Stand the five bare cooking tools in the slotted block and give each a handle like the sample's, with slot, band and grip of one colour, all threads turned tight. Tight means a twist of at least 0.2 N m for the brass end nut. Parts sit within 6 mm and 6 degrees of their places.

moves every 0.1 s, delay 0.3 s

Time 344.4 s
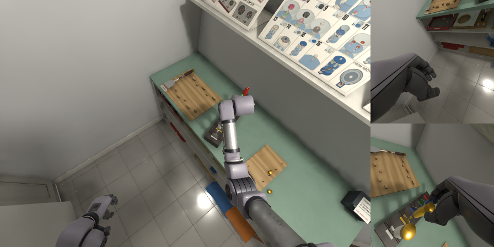C565 R560665353501600499520501598031t515523624i523570625m505570625r489540565l473538559e549641253 L414693234503598479507479403026t515474624i522432626m505432626r489460566l473462559e412620142

R501500500499444502500
R501500500499443501500
R501499500499442501500
R501499500499442501500
R501499501498445501500
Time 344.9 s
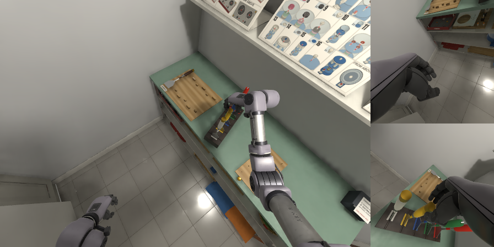C565 R560665353502600500426501567031t515523624i523570625m505570625r489540566l473538559e571636259 L414693234503598479507479402026t515474624i522432626m505432626r489460566l473462559e412620142

R500499500498454501500
R499498499499465501500
R500499498499480500500
R499499500499493500500
R500500499
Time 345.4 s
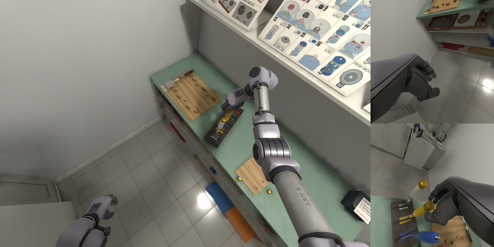C565 R560665353501600501402501479031t515523624i523570625m505570625r489540566l473538559e569615282 L414693235503598479507479402026t515474624i522432626m505432626r489460566l473462559e412620142

hold
hold
hold
hold
hold
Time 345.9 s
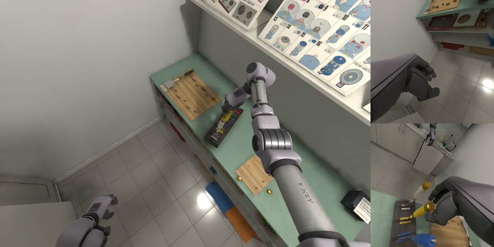C565 R560665353500600500405500467031t515523624i523570625m505570625r489540566l473538559e567607287 L414693234503598479507479403026t515474624i522432626m505432626r489460566l473462559e412620142

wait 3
R501500499500498500500t500503500i500497500m500496500
R501500498500496500500t500506500i499494500m500493500
R500500499t500509500i499491500m500490500
Rt500511500i499490500m500495500
Rt500501500i500495500m500499500
Rt501507498i500497499m500495498
Rt502523491i499490495m500487494r500501498l500500498
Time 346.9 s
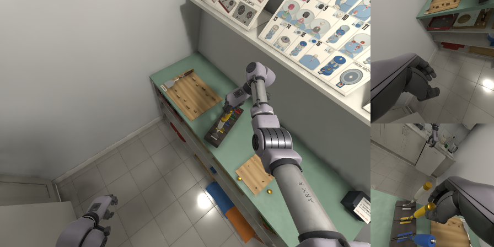C565 R561665352500600500407500464019t515529624i522563625m505563626r489540566l473538559e566607287 L414693234503598479507479403026t515474624i522432626m505432626r489460566l473462559e412620142

Rt504533486i499485494m500483492r500500497
R500500500l500500497
R500499500500502500500m500483492r500500497
R500500501500509500500r500500497l500500498
R501500501500518500500t504532486i499485494m500482492l500500498
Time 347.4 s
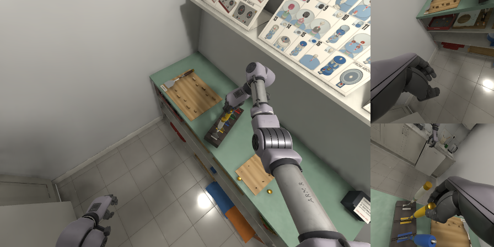C565 R560665352500600500407500464015t515531624i522560625m505562625r489540563l473538558e566607287 L414693234503598479507479403026t515474624i522432626m505432626r489460566l473462559e412620142

R500500500500529500500t505536483i499483493m500480490r500500497l500500498
R499500500500536500500t506540480i498481492m500478489l500501498
R500500500500534500500t507541478m500476488r500501497l500501498
R500499500500527500500l500501498
R500499501501522500500t510541478l500501498
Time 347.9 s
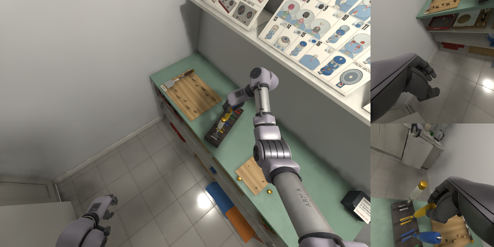C565 R560665352500600500400500495014t513531624i522559625m505563625r489540559l473538554e570616281 L414693234503598479507479403026t515474624i522432626m505432626r489460566l473462559e412620142

R500499501501519500500t512540479i499483493m500476488r500501499
R500499501500516500500
R500499501500513500500t514538481i499485493m500477488r500501499l500501499
R500499501500511499500t514537482r500501499
R501499500500510499500t513536483i499486494m500478489
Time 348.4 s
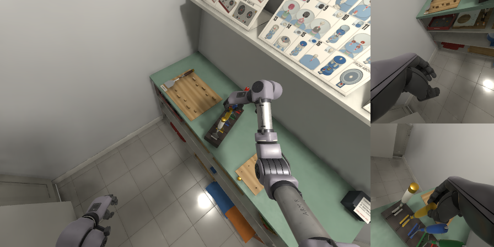C565 R560665352500600500408500538014t509532623i521558624m505563626r488541557l472539552e574629268 L414693234503598479507479403026t515474624i522432626m505432626r489460566l473462559e412620142

R500499500500509500500t513536483m500479489
R501499500500508500500
hold
hold
hold
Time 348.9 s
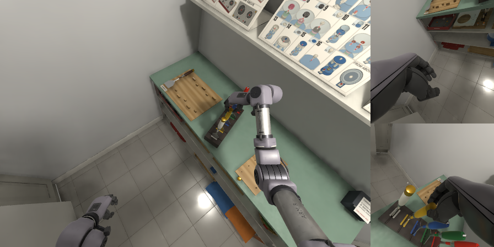C565 R560665352500600500416500554014t511531624i521559624m505563626r488543556l472540551e574632264 L414693234503598479507479403026t515474624i522432626m505432626r489460566l473462559e412620142

R500500501500500499500
R500500500500493499500t513536482
R500499500500486500500
R501499500500489500500
R501499500500496500500t511538481i499484493m500479489
R500499500
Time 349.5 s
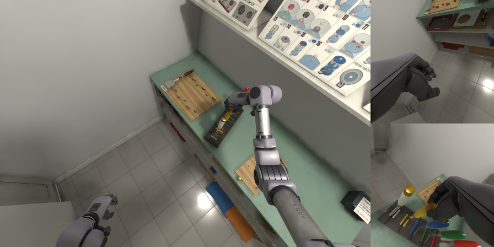C565 R560665353500600500415500552014t512531624i521559624m505563626r488543556l472540551e574632264 L414693234503598479507479403026t515474624i522432626m505432626r489460566l473462559e412620142

Rt510538480i498482492m500478488
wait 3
Rt510539479
hold
hold
Rt506521492i499490496m500488495
Rt500499500i500499500m500499500
Ri500501500m500501500
hold
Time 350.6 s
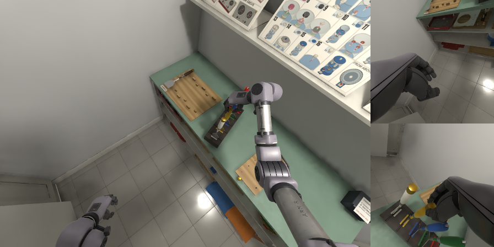C565 R560665352500600500410500543014t515531624i522560625m505562625r488543556l472540551e574630266 L414693234503598479507479403026t515474624i522432626m505432626r489460566l473462559e412620142

Rt501501500i500502500m500501500
hold
Rt501497499i500505500m500504499r500500501
Rt501493499i501510500m500509499r500498505l500499504
Rt500491499i501511500m500509499r500499505l501497505
Rt500495500i501507500m500505500r500499505l501498506
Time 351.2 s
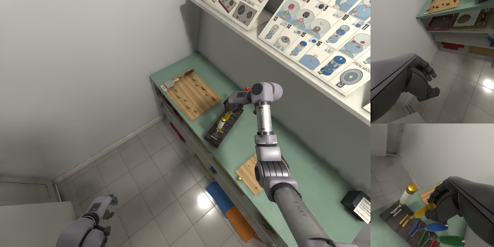C565 R560665353500600500410500543020t515528624i522562625m505565626r488543556l472540551e574630266 L414693234503598479507479403026t515474624i522432626m505432626r489460566l473462559e412620142

Rr500499505l500499505
Rt500501501m500499500r500499505
Rl500500502
Rr500500502l500500501
hold
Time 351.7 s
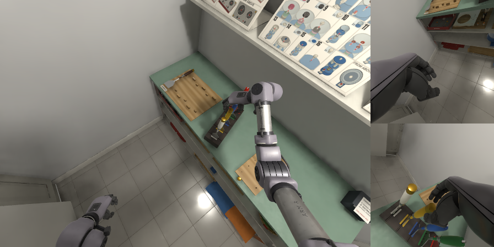C565 R560665353500600500410500544037t515520624i523573625m505573625r489540563l473538558e574630266 L414693234503598479507479403026t515474624i522432626m505432626r489460566l473462559e412620142

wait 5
R500495500
R500488500
R502479498501498499500
R506474494502496498500t500498500i500501500m500501500
R517477483505489495500
R527486471508482492500
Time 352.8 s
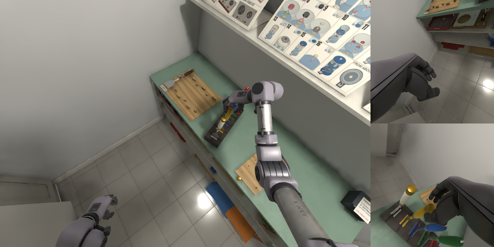C565 R560662352500600500410500544036t515521624i523573625m505573625r489540566l473538559e575630267 L414693234503598479507479403026t515474624i522432626m505432626r489460566l473462559e412620142

R533502462510477488500
R533516457510475486500
R530529455508474483500
R528535456507475482500
R527539456507475481500
